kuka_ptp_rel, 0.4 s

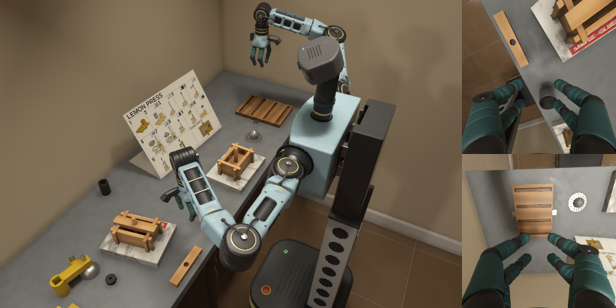R joints 141 65 -127 83 -71 103 105, 463 -428 285, 0 0 -100, 2 100 0, 26, tips 18 -21 131, 19 21 130, -19 21 131, -19 -20 131. L joints 97 96 -85 130 -82 99 12, 334 357 165, 0 -2 -100, 91 -40 1, 45, tips 19 30 131, 19 -31 131, -19 -30 131, -19 30 131. Torso joints 662. Base. Camera -170 977 1113, 37 -65 -67, -88 -48 -1

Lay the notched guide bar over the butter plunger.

R: PTP_REL {A1 -0.30, A2 -0.02, A3 0.29, A4 -0.11, A5 -0.09, A6 0.04, A7 -0.01}
L: PTP_REL {A1 2.05, A2 11.01, A3 -6.36, A4 -4.36, A5 -5.10, A6 -2.31, A7 -0.31}
L: GRIP(44.8)
